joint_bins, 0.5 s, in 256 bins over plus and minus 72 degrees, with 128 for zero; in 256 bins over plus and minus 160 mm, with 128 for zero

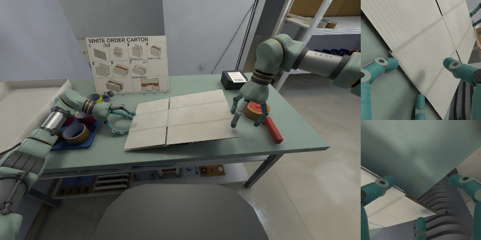R joints 102 45 -99 92 -103 109 -2, 488 -233 114, -18 16 -97, -96 -25 14, 97, tips 0 -54 147, 50 29 147, -50 29 147. L joints 50 41 -34 65 -102 107 -114, 558 231 33, 0 -88 -48, 1 -48 88, 81, tips 0 48 147, 41 -25 147, -42 -26 146. Torso joints 269. Base. Head 0 46. Camera 106 -1 506, 69 0 -72, 0 -100 0

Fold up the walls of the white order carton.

137 117 133 120 135 133 97 183 128 126 127 128 128 128 128 128 128 128 128 128 127 129 128 126 143 128 128 128 128 129 128 128 130 128 128 128 128 128 128 128
